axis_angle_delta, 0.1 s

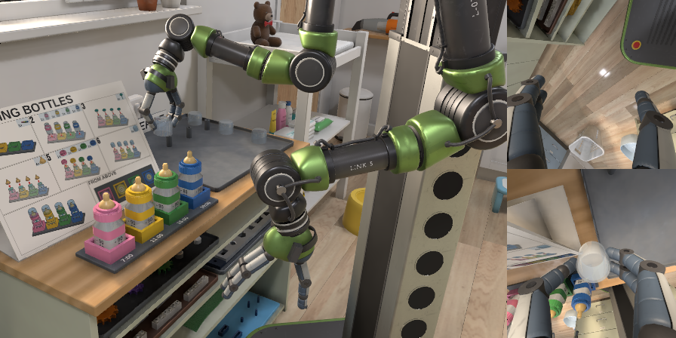R 437 -325 163, 1 -1 -100, -78 -62 0, 38, tips 0 -27 144, 12 28 146, -12 29 146. L 258 219 23, 30 0 -95, -95 0 -30, 126, tips 0 75 145, 12 -74 147, -12 -74 147. Base. Camera 429 911 592, -18 -89 -41, -98 17 5

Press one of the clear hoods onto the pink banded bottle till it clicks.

right position: 0.1 6.8 0.9; rotation: 0.38 0.22 0.90 1.7; gripper: 2.3; thumb: 0.0 2.3 -0.8; index: 0.0 -2.1 -0.7; middle: 0.0 -2.1 -0.7
left position: 0.0 0.0 0.0
base: 0.0 0.0 0.0
